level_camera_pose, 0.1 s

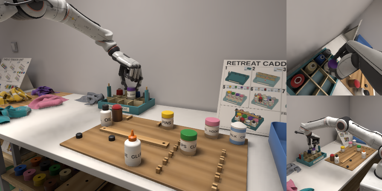R -68 179 962, 0 100 0, 98 0 -22, 23, tips 21 37 176, 21 99 178, 9 64 89, -14 61 79, -31 59 72. Base. Camera 298, 0 23 97, 100 1 0
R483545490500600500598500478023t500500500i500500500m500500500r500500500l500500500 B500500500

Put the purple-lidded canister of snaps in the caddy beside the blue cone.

R483550490500600500598500478008t502518496i502483496l501500500
